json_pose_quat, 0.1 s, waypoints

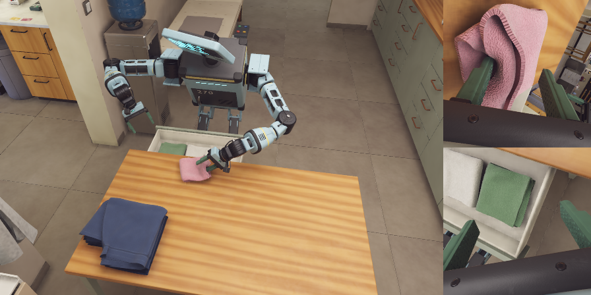R 431 -323 910, 12 41 -90, 52 -81 -29, 98. L 608 39 850, 13 -80 -59, 9 -58 81, 56. Base. Camera 1671 326 2033, -71 -13 -69, -17 98 0
{"right": {"position": [0.431, -0.323, 0.910], "rotation": [0.186, -0.943, -0.250, -0.115], "gripper": 0.098}, "left": {"position": [0.608, 0.039, 0.850], "rotation": [0.450, 0.889, 0.070, 0.039], "gripper": 0.056}, "base": [0.000, 0.000, 0.000]}

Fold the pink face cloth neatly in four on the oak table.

{"right": {"position": [0.431, -0.323, 0.909], "rotation": [0.180, -0.945, -0.250, -0.112]}, "left": {"position": [0.609, 0.036, 0.850], "rotation": [0.411, 0.908, 0.072, 0.035]}}
